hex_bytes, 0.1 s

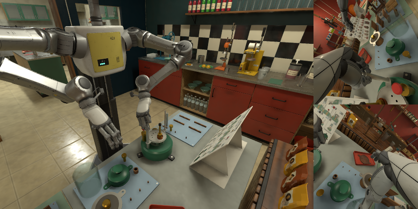R -215 427 487, 0 100 0, 75 0 -66, 104, tips 6 -39 115, 25 143 112, 6 142 113, -11 143 108. L -53 479 629, 29 95 -12, 21 6 98, 6, tips 17 -39 133, 25 -62 135, 7 -61 135, -11 -47 60. Base. Camera 700, 0 48 88, 100 0 0

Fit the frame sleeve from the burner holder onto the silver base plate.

7AA7DB83A80080080000080682781C8007D582D7FF7D482C8007CE82E800800800800800800FFF8268608208017C781380C7DA80D800800800800800800
